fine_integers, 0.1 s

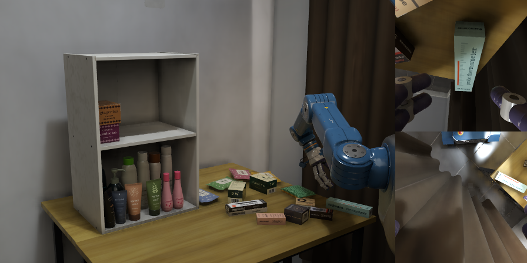R 535 -107 496, 0 0 -100, 0 100 0, 126, tips 0 -75 146, 12 74 147, -12 74 147. L 604 201 103, -31 -53 -79, 87 -49 -1, 62, tips 0 40 145, 12 -39 146, -12 -39 146. Camera -1039 422 649, 96 18 -21, 19 -98 0
53516,-10669,49618,-69,-31392,-34,12610,0,-7487,14559,1151,7361,14675,-1151,7361,14675,60445,20148,10291,23304,13679,-8076,6171,0,4002,14542,1151,-3866,14624,-1151,-3892,14625

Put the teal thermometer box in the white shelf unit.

53503,-10696,49620,-47,-31408,-31,12610,0,-7487,14559,1151,7360,14675,-1152,7360,14675,60545,20050,9752,23307,13698,-8023,6240,0,4033,14543,1151,-3908,14626,-1151,-3933,14627
